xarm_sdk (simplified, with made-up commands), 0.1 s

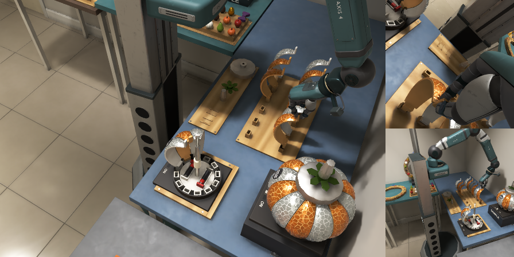R 465 -141 199, 12 6 -99, -98 18 -11, 0, tips 16 39 124, 17 55 125, 6 44 64. Base. Camera 419 -863 978, -23 56 -79, 92 38 0
arm.set_servo_cartesian([465.4, -140.7, 199.1, -173.8, 4.7, -100.0])
arm.set_gripper_position(0)
arm.move_thumb(15.6, 38.7, 124.0)
arm.move_index(17.0, 54.8, 125.2)
arm.move_middle(6.5, 43.6, 63.5)
base.move(0.0, 0.0, 0.0)

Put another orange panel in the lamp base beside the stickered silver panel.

arm.set_servo_cartesian([452.6, -145.9, 213.1, -173.7, 5.4, -100.5])
arm.move_thumb(16.5, 48.1, 121.0)
arm.move_index(18.2, 45.6, 121.7)
arm.move_middle(6.5, 44.6, 63.0)
